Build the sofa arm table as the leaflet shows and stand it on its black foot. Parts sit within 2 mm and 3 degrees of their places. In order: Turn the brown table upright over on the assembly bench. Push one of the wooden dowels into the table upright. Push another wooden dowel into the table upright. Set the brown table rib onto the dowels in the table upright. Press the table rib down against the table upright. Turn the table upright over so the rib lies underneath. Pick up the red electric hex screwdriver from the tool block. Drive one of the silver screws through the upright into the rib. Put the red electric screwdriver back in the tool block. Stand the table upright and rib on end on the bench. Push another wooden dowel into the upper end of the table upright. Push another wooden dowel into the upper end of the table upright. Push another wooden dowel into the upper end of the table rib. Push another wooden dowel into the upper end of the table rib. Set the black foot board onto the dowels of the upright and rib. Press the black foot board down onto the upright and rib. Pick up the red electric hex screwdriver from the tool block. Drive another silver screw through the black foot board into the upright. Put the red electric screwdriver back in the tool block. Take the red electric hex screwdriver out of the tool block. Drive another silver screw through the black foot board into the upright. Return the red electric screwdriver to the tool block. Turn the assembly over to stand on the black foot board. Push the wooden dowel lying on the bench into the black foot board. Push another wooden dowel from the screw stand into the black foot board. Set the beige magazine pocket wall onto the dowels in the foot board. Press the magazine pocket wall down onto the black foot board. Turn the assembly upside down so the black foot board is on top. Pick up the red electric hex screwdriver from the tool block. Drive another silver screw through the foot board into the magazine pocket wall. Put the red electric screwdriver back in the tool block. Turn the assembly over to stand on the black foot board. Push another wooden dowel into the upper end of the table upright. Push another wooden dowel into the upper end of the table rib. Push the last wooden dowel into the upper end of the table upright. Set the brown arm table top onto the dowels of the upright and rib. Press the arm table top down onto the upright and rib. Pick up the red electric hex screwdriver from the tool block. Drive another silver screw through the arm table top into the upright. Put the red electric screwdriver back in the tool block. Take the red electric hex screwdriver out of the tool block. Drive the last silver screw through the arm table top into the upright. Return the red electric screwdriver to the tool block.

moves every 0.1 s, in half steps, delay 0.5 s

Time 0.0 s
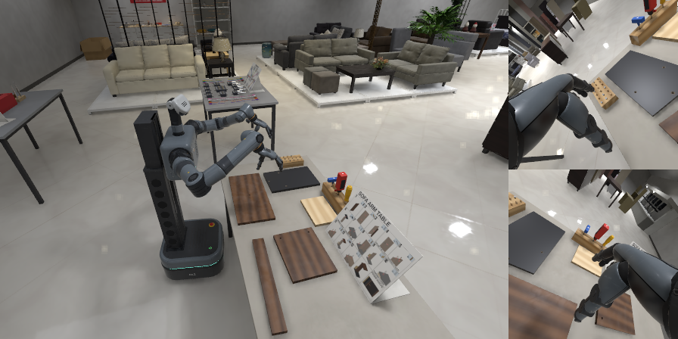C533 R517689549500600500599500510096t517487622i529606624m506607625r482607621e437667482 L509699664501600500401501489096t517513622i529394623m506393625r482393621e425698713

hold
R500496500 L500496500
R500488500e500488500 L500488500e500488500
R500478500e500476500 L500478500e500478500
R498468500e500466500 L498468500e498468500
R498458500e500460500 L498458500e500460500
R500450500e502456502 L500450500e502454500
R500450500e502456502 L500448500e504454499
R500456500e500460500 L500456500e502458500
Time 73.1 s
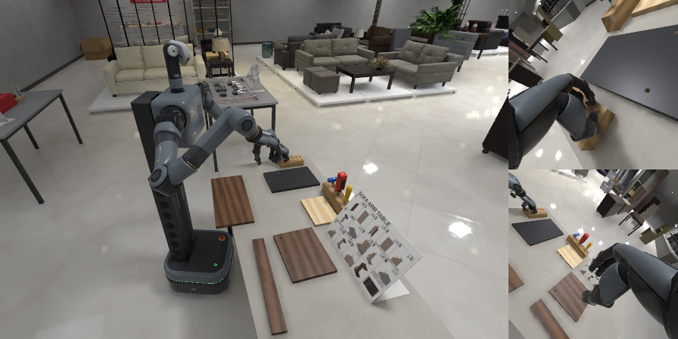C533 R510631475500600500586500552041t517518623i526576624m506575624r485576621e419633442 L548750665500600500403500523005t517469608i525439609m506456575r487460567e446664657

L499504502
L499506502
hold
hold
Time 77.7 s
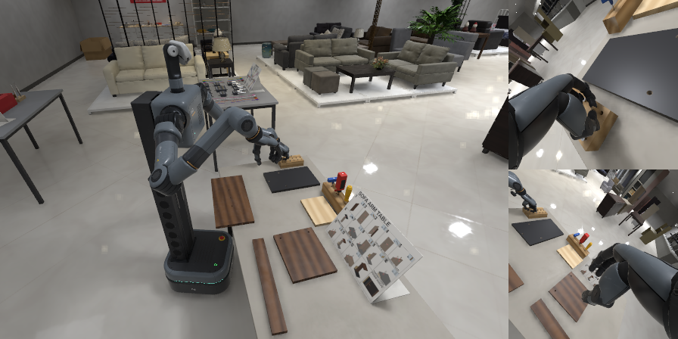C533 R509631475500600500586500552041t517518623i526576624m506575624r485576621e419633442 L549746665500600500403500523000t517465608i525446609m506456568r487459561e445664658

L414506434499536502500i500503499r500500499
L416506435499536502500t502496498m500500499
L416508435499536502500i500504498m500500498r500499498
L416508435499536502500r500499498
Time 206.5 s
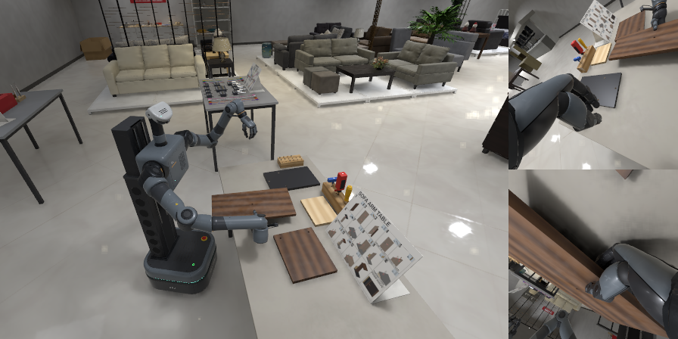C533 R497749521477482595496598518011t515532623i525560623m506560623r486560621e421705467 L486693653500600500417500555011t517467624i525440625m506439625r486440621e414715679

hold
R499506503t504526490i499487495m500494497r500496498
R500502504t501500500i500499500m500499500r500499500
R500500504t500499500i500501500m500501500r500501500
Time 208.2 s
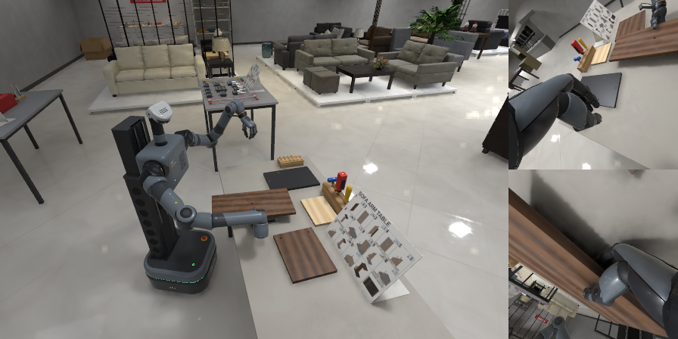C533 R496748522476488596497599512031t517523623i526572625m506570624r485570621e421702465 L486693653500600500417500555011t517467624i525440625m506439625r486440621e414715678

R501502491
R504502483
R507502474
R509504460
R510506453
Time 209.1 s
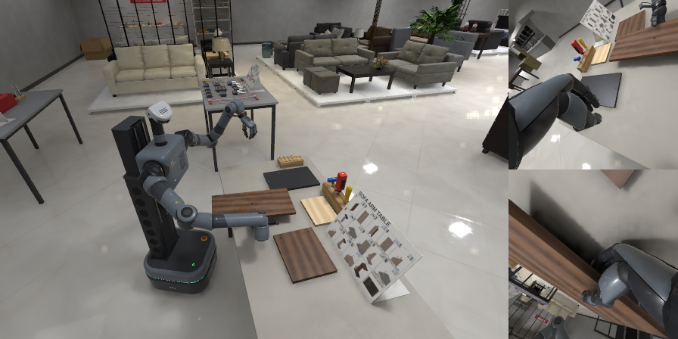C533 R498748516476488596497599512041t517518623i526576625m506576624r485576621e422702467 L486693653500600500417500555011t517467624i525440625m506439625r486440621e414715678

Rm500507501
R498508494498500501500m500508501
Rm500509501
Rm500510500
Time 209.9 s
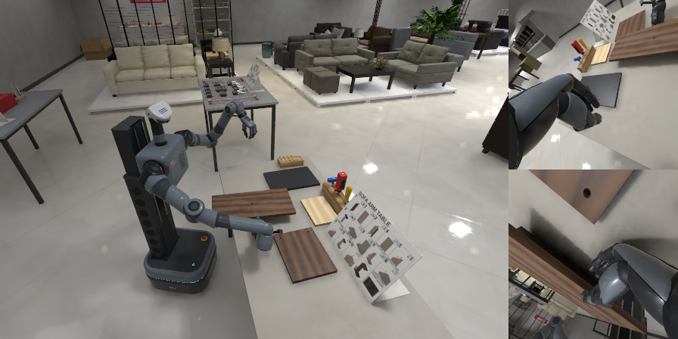C533 R501749505475488596497599511039t517518623i526576625m506572624r485576621e429700475 L486693653500600500417500555011t517467624i525440625m506439625r486440621e414715678

R503480484m500505500
R504466483m500498500
R504456483m500494500
R504454482m500493500
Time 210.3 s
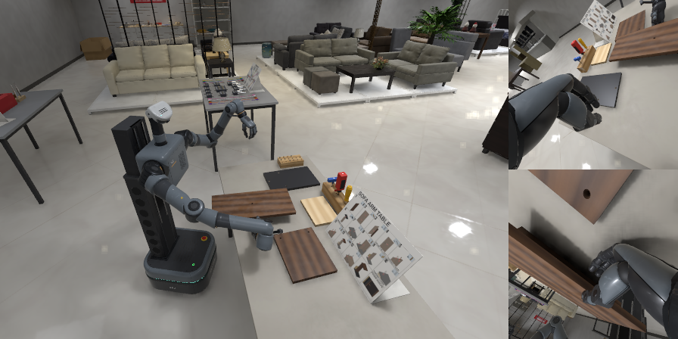C533 R501748504476489596497599511043t517518623i526576625m506579624r485576621e429699475 L486693653500600500417500555011t517467624i525440625m506439625r486440621e414715678

R504454482
R502472489
hold
hold
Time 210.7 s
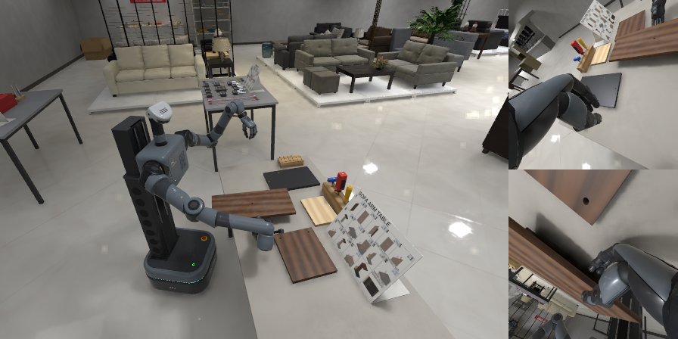C533 R502742500476489596497599511045t517517623i526576625m506582624r485576621e429697474 L486693653500600500417500555011t517467624i525440625m506439625r486440621e414715678

R500500500
R500498500
R500490500e504484505 L500490500e502492499
R500474500e504468505 L500474500e502476499
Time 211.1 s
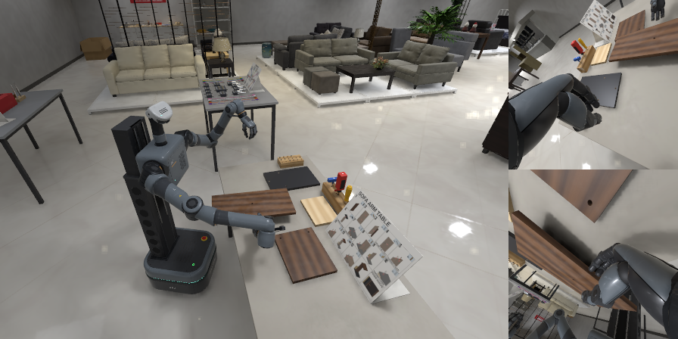C533 R503735497476489596497599511042t517517623i526576625m506576624r485576621e429693472 L486693653500600500417500555011t517467624i525440625m506439625r486440621e414715678

R500460500e500460500 L500460500e500460500
R498452501e496456495 L498450501e503452501
R498448501e495454493 L498448501e504452500
R500450500e498454494 L500450500e503452501
R499460498e500458500 L500460500e498458501
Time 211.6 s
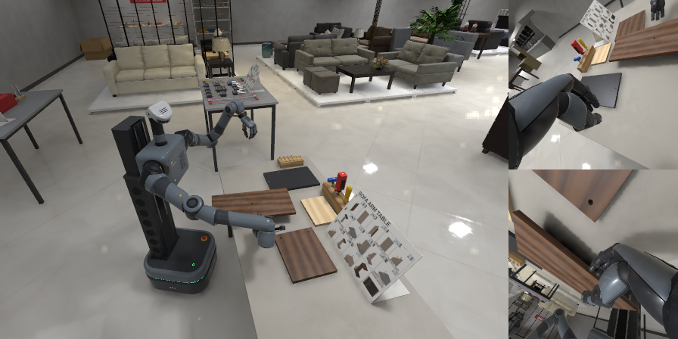C533 R503734497476488596497599511042t517517623i526576625m506576624r485576621e430692473 L486692653500600500417500555011t517467624i525440625m506439625r486440621e414714678

R500474500e506466511 L500474500e493470498
Re505482509
hold
hold
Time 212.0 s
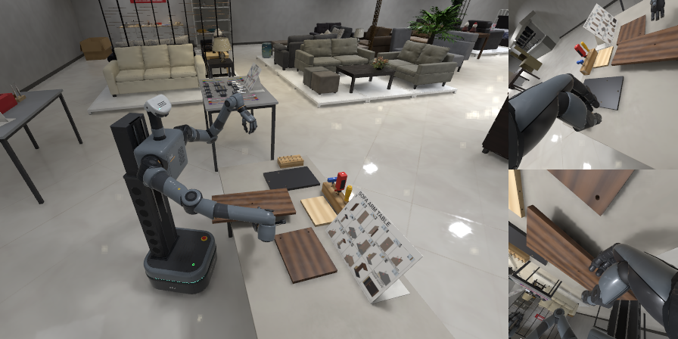C533 R503723498476489596497599511042t517517623i526576625m506576624r485576621e430682472 L486682653500600500417500555011t517467624i525440625m506439625r486440621e415705678

R499498498
hold
B502500502
B513500512
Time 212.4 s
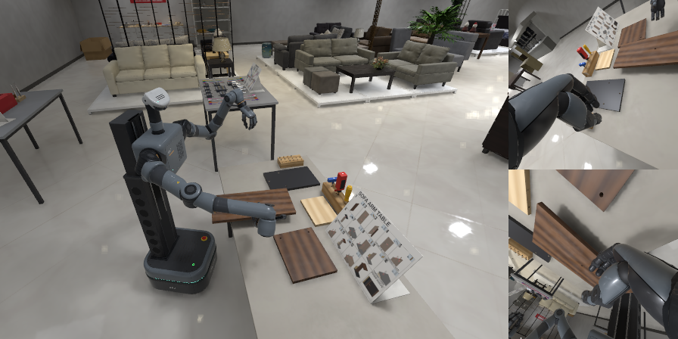C533 R503717497476489596497599511042t517517623i526576625m506576624r485576621e430675473 L486676653500600500417500555011t517467624i525440625m506439625r486440621e414698678

B528501527
R510506503 B540501539
R511508507 L510508505 B543502541
B536501534
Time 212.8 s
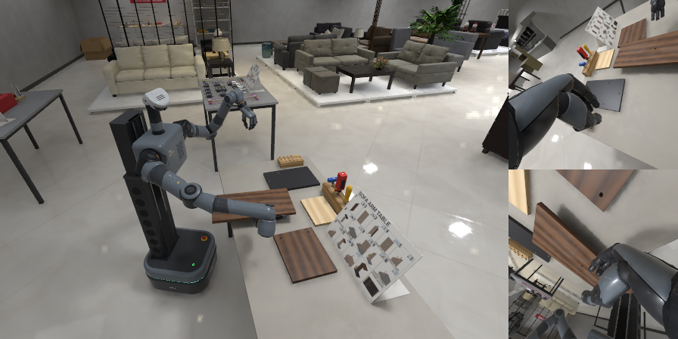C533 R503718497476489596497599511042t517517623i526576625m506576624r485576621e430675473 L486676653500600500417500555011t517467624i525440625m506439625r486440621e414698678

R494494500 L494496500 B522501520
B507500506
R486492493 B502500507
B503500517
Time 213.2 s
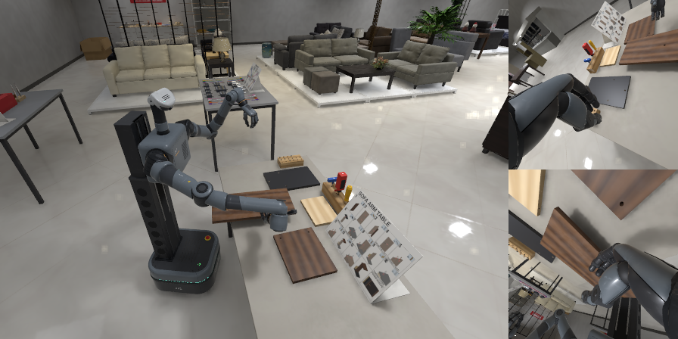C533 R522718508468489594496599511042t517517623i526576625m506576624r485576621e455675479 L492676662500600500412500548011t517467624i525440625m506439625r486440621e418698682

R503502503 B506500531
R510506508 B509501542
B511501551
L494498503 B513501557
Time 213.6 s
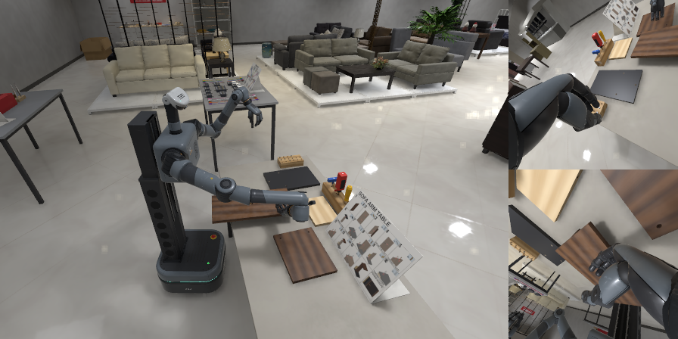C533 R534718518462489592495599510042t517517623i526576625m506576624r485576621e464675482 L495677669499600500410500543011t517467624i525440625m506439625r486440621e419698684

R496496500 B514501562
B515501568
B516501573
R500500504500498500500 B518502577
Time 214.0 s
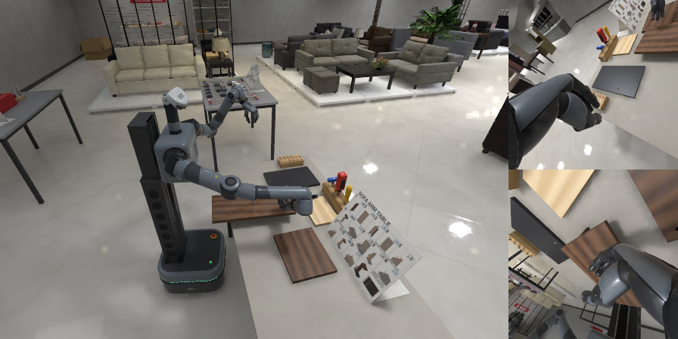C533 R539718530455489589494599510042t517517623i526576625m506576624r485576621e473676490 L488676678500600500407500535011t517467624i525440625m506439625r486440621e412698687

L498500502 B518502578
B518502578
B517502575
B517502574
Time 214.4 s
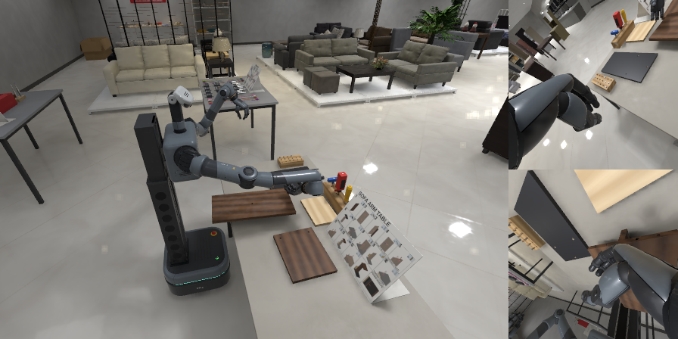C533 R549717561439489579493599509042t517517623i526576625m506576624r485576621e492675510 L471676697500600500401500517011t517467624i525440625m506439625r486440621e395698692

R501500498 B516501571
R500500500 B515501565
B514501561
B512501554
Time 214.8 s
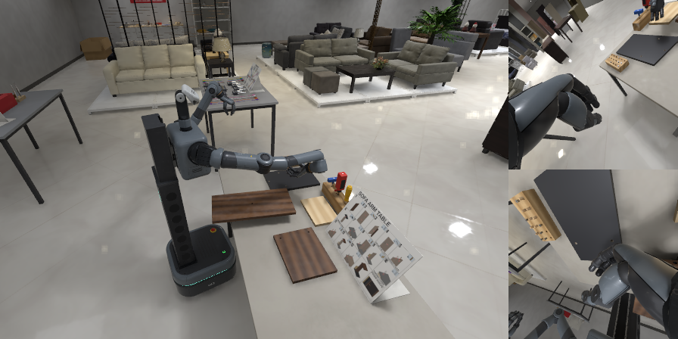C533 R553718604422489561491599507042t517517623i526576625m506576624r485576621e511675541 L445676717500600500400500493011t517467624i525440625m506439625r486440621e373698693

B510501545
R501498496 L501498498 B508501536
B506501527
R502500497500502500500 B503501516
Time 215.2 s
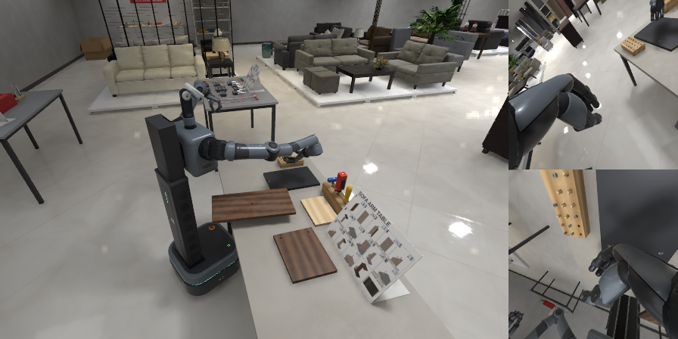C533 R548718642410489542490599505042t517517623i526576625m506576624r485576621e520675572 L418676729500600500404500472011t517467624i525440625m506439625r486440621e353698690

R503500497 L503498497
L503498497
hold
hold
